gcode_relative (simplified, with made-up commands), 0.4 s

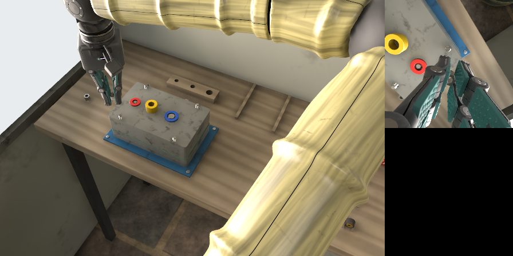R 633 -12 143, 0 0 -100, -38 92 0, 9. Camera 116 -295 707, 62 12 -77, 20 -98 0

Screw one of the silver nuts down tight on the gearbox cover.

G91 G1 X-15.4 Y-14.1 Z-12.9 A0.2 B0.1 C4.8 S0.0
